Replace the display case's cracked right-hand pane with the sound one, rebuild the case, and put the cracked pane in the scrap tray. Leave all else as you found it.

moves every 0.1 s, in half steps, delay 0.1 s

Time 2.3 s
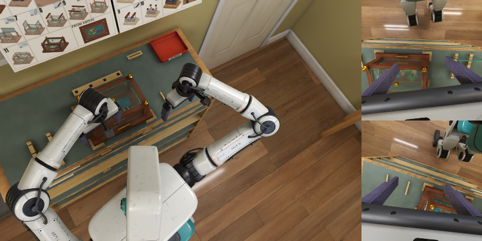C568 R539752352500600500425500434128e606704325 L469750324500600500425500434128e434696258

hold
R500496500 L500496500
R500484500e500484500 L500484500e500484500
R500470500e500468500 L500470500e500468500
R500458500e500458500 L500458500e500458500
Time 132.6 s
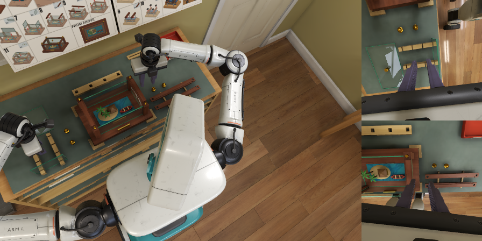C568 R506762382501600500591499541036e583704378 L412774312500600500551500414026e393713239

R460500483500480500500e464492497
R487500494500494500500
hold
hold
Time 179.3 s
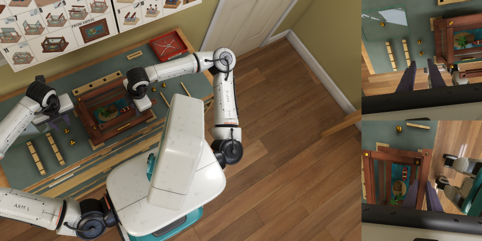C568 R496766350501600500552499415021e565698376 L432758330500600500585500552032e400691262

Re495490495
hold
hold
hold
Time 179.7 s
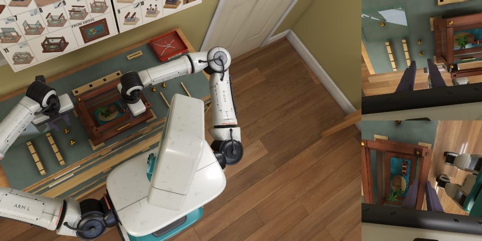C568 R494767349500600500552500415021e565697375 L432758330500600500585500552032e400691262

R497500504
R495500507
R495502509
R494500511
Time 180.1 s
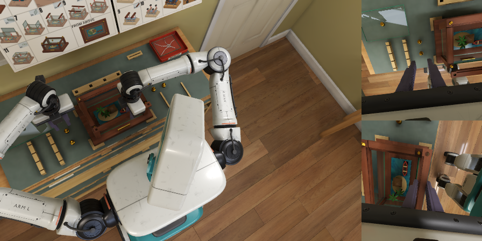C568 R493767350500600500552500415021e564698375 L432758330500600500585500552032e400691262

R495500509
R495502509
R495504509
R495504509
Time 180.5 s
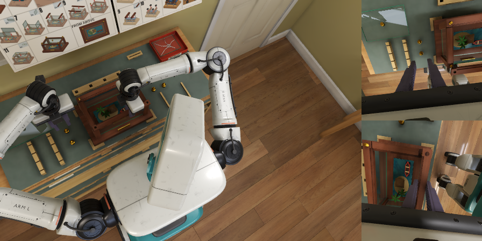C568 R492768352500600500552500415021e564698375 L432758330500600500585500552032e400691262

R495504509
R495506505
R498508502
R500508500
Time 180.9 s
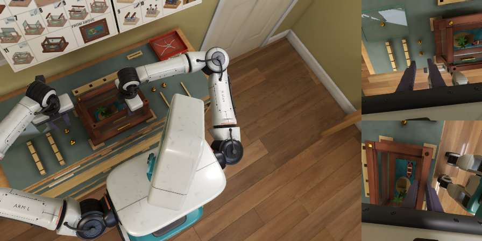C568 R491769354500600500552500415021e563699375 L432758330500600500585500552032e400691262

R500508500
R500510500502500502500
R500510500504500503500
R500506500507500505500e504484497
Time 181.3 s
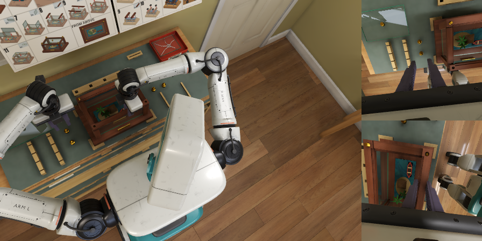C568 R491771354499600501552501415021e563700376 L432758330500600500585500552032e400691262

R497502496513498508500e506450485
R497500494517498510500e502388452
R500500498511500510500e504386442
R502500502503502506500e509438465
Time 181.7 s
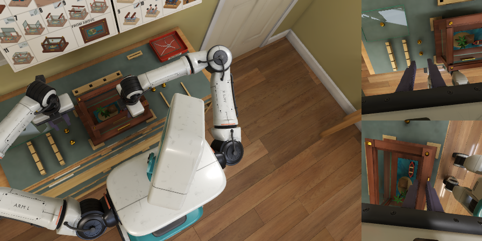C568 R491772353494599509553511416021e564687371 L432758331500600500585500552032e400691262

R502506502497502506500
R502508502497500504500
R502506502498500502500
R504502501
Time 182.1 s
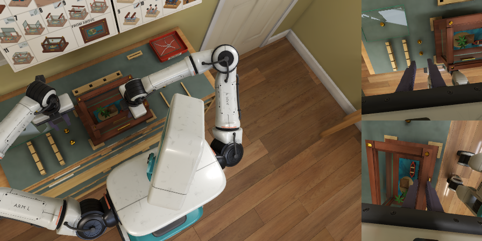C568 R491773354490599510551514415021e566680367 L432758331500600500585500552032e400691262

hold
R502502502502500498500
R500504500503500496500
R498504498503500494500
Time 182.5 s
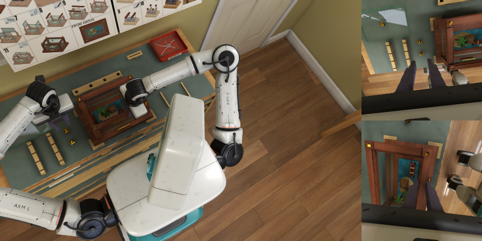C568 R492773354490599510551514415021e566680367 L432758330500600500585500552032e400691262

R498504500497500494500
R500504500489500490500
R500504500485500490500
R500504500485500490500
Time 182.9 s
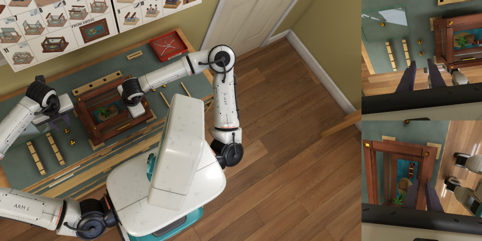C568 R491774354496600506552507415021e562683368 L432758330500600500585500552032e400691262

R500502500491500495500
hold
R500502500500500500500
hold
hold
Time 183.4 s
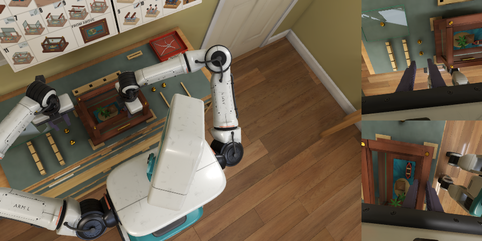C568 R491775354500600500552500415021e561684369 L432758330500600500585500552032e400691262

R500502500500500500515 L477506503502532500500
L455514506502564502500
R500498500 L443520506501584504500
R500494502 L438520508503594504500e488524482
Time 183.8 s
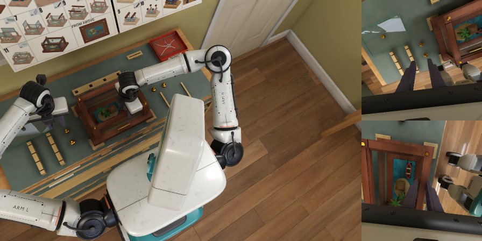C568 R491775354500600500552500415021e562684369 L424760332499600501599501514032e398696260

R500486500 L434520507503598504500e489524480
R500482500 L432520507503598506500e490524485
R500476500 L434520507501598508500e492522487
R500468502500494500500 L436522508501598508500e493518489
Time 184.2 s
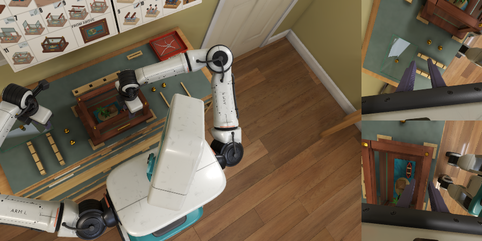C568 R491771354500600500552500415036e562683368 L409765333497600505583505444032e396701257

R505460507500464500500 L438524508501600508500
R512454516500430500497 L438528508501600510500
R522462529500410500500 L442534510501598510500
R533474543500402498500 L446538513500598512500
